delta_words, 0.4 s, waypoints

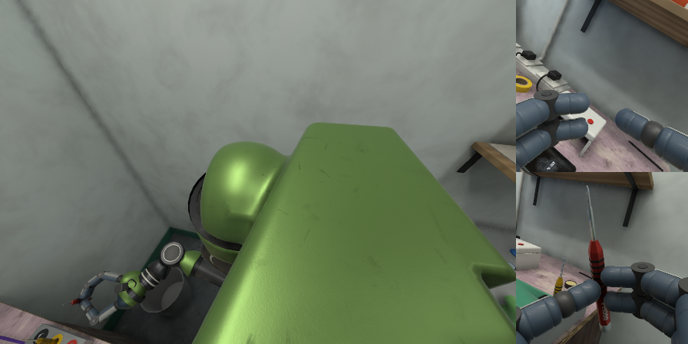R -470 560 107, -95 -18 -26, -19 -34 92, 1, tips 0 -10 130, 12 8 130, -12 8 130. L -554 480 -233, -99 2 -17, -16 -43 89, 20, tips 0 19 130, 12 -18 131, -12 -18 131. Base. Head -81 43. Camera 1341, 0 68 74, 100 0 0

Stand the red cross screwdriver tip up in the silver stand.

R right 1 tipaway 0 close 1t500503498i500497499m500498500 L right 1 tipaway 0t500501500i500500500m500500500 B504488468
